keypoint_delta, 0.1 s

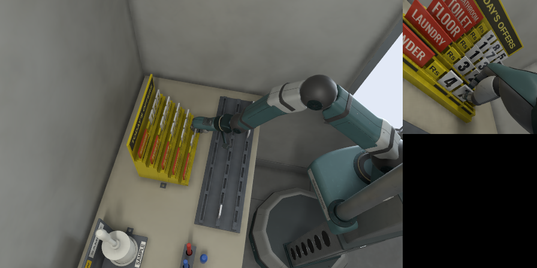R 9 1192 644, -26 94 21, -92 -30 24, 0, tips 15 40 124, 16 56 125, 7 45 63. Base. Camera 1245, 2 88 47, 100 -3 0

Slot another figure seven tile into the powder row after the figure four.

R500505502498499500498499500t502509497i502491497m500500500 B500500500
